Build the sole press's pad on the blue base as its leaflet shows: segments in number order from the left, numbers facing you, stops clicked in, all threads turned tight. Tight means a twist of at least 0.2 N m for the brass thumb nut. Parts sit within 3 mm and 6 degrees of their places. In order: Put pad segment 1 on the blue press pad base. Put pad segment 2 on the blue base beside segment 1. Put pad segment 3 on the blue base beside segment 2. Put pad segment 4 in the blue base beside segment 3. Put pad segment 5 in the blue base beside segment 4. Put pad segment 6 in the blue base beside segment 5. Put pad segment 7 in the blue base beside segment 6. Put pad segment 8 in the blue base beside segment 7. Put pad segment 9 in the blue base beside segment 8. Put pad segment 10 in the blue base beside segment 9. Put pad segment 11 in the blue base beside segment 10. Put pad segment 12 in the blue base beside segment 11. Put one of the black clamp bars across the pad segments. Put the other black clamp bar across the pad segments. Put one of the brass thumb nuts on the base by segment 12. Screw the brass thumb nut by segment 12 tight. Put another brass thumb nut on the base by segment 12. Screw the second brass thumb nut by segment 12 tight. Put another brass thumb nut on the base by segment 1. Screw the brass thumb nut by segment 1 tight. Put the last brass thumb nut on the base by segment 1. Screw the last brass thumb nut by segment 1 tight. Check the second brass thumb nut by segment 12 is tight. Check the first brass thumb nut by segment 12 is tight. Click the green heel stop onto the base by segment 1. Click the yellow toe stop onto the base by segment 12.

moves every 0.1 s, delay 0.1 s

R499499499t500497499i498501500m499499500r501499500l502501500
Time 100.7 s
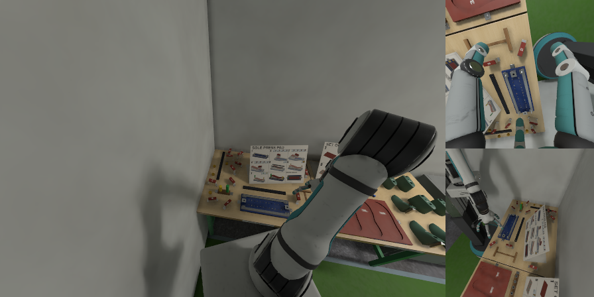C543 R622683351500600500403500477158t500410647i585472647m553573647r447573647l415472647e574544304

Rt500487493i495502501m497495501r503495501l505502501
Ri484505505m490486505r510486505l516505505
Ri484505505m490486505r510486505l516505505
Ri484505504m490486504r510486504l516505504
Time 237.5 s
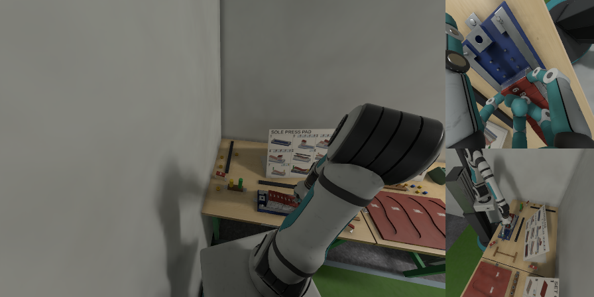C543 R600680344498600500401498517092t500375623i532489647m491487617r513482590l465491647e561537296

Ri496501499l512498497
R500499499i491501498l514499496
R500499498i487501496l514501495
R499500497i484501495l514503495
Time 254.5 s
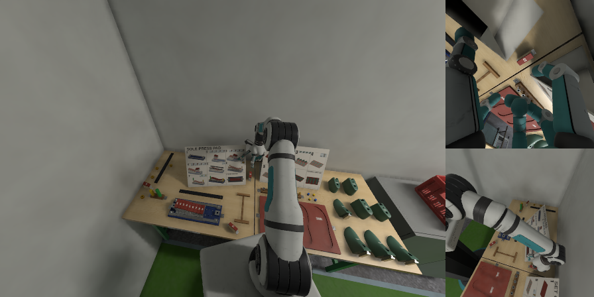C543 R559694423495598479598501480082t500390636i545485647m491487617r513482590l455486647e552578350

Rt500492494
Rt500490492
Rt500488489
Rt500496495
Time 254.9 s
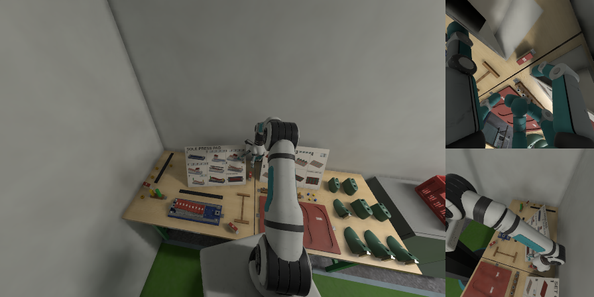C543 R559694423495598479598500479087t500383630i545485647m491487617r513482590l455486647e552578349

Rt500503501
Rt500505504
Rt500499500
Rt500500501
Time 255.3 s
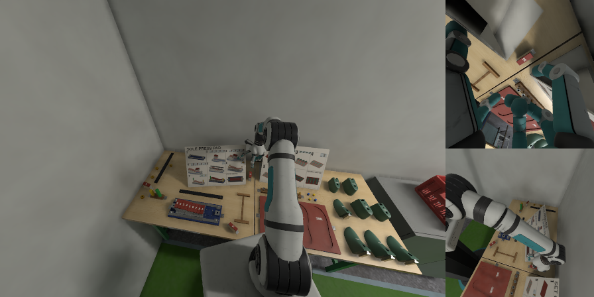C543 R559694423495598479598500479086t500384630i545485647m491487617r513482590l455486647e552578349

Rt500504504
Rt500505505
Rt500505504
Rt500501501
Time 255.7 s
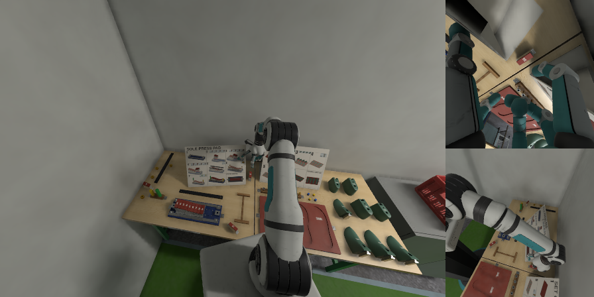C543 R559694423495598479598500479085t500386633i545485647m491487617r513482590l455486647e552578349

Rt500499499
R500499498500501499500t500495495
R503494491500506498500t500494494
R506489483500512498500t500497496
R509488473499519496500t500499499
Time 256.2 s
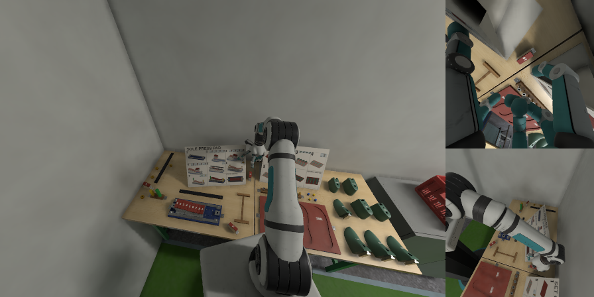C543 R559693421496598479597499475087t500383630i545485647m491487617r513482590l455486647e552576348

R512490467499523495500t500506506
R512493469499523495500t500508507
R510497473499522496500t500509507
R508503479499521496500t500507505
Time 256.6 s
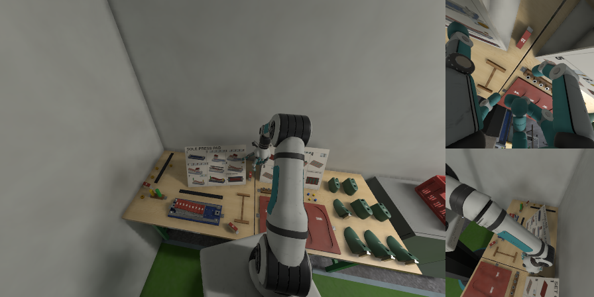C543 R564689409496598480584493446085t500386633i545485647m491487617r513482590l455486647e554566341

R507507484499521496500t500503502
R504515492499520497500
R500521501500519498500
R494527509500517499500
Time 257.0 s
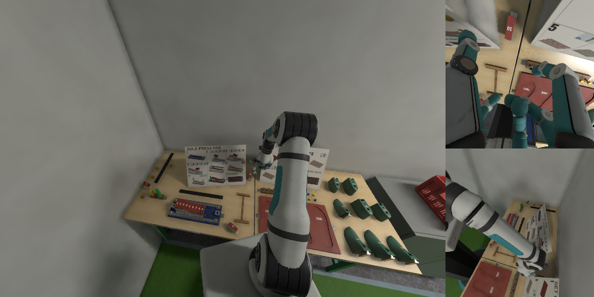C543 R567693402495598480562488423080t500393638i545485647m491487617r513482590l455486647e555564340

R488528514499513500500
R483523521499504501500
R482517527500495502500
R489516526501483503500
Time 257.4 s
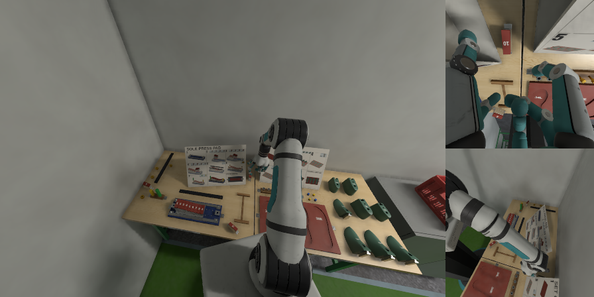C543 R562705409491598480547486413080t500393638i545485647m491487617r513482590l455486647e555575347

R499517522501472504500
R505519516501466504500
R507520510502464504500
R501515507503467505500
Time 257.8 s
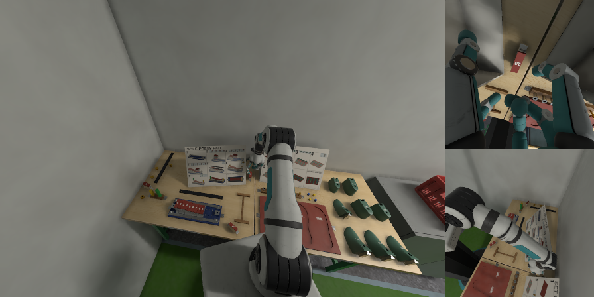C543 R560713419494597477577490436080t500393638i545485647m491487617r513482590l455486647e553588354

R495509506503472506500
R494506504503480505500
R497505502502488503500
R499503500501494501500t500499500
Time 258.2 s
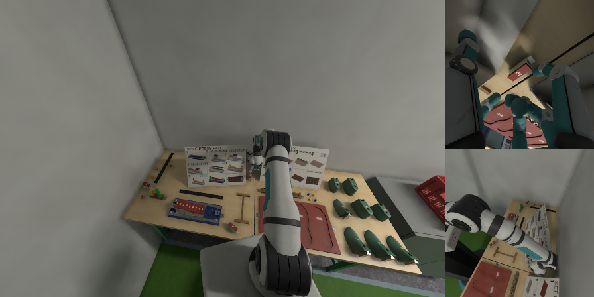C543 R559718422496598479596498474080t500393638i545485647m491487617r513482590l455486647e552593356

Rt500496498
Rt500495497
Rt500495496
hold
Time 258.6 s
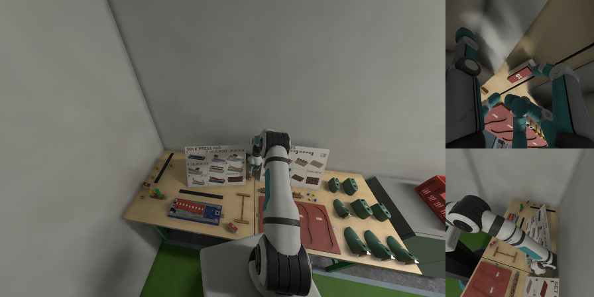C543 R559719422496598480598499479083t500389636i545485647m491487617r513482590l455486647e552594356

Rt500501500
Rt500504502
Rt500506503
Rt500505503
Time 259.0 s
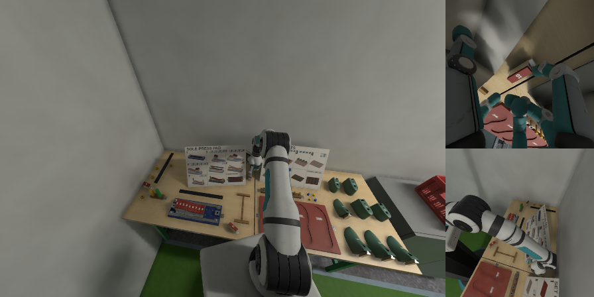C543 R559719422496598480598499479083t500389635i545485647m491487617r513482590l455486647e552594356

hold
Rt500502503
R500498499t500505505
Rt500503503
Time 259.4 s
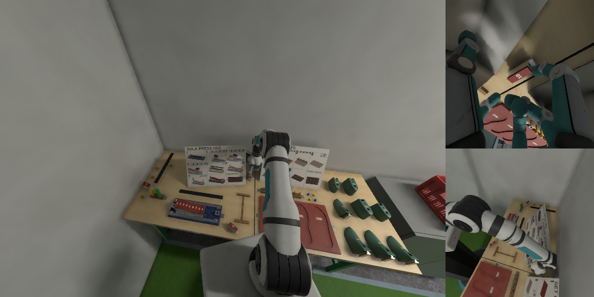C543 R559719422496598480598499479080t500394638i545485647m491487617r513482590l455486647e552594356

Rt500501500
hold
hold
R500511499t500496497
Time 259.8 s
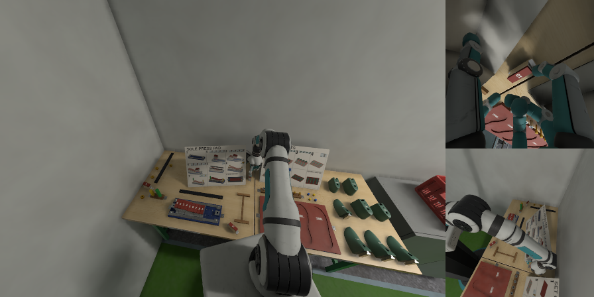C543 R559719422496598480598499479078t500396640i545485647m491487617r513482590l455486647e552593356

R500522499t500490493
R500523499t500495497
R500518499t500499500
R500509499t500504503
